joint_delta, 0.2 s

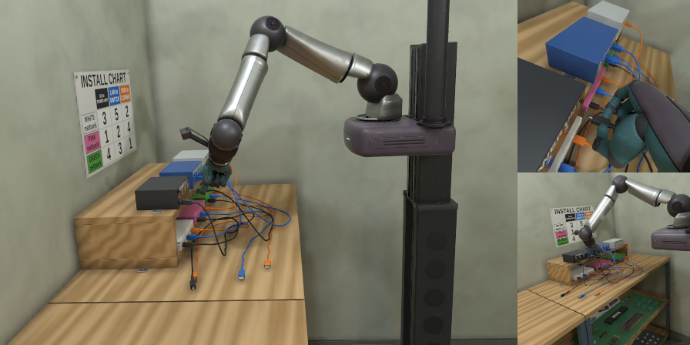R joints -7 64 37 88 97 -79 -1, 573 145 145, 38 -3 -92, -1 -100 3, 2, tips 18 34 106, 18 57 108, 7 45 63, -10 43 56, -22 42 51. Torso joints 848. Base. Camera 341 1432 496, 5 -97 -22, -100 -4 -5

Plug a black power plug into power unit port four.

R499504497487496501493498t502516490i504484489m500500500r500499500l501499500 B500500500
